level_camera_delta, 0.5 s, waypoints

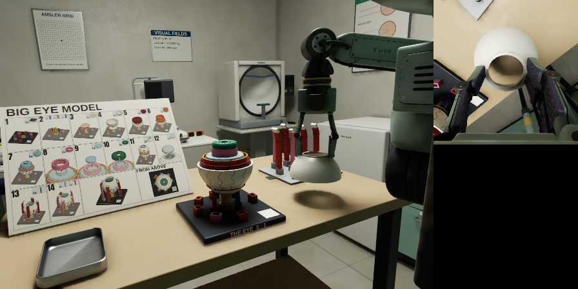R 239 154 659, 0 100 -1, 94 0 -34, 61. Base. Camera 282, -1 20 98, 100 4 0

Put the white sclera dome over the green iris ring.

R361371455493488502492 B500500500
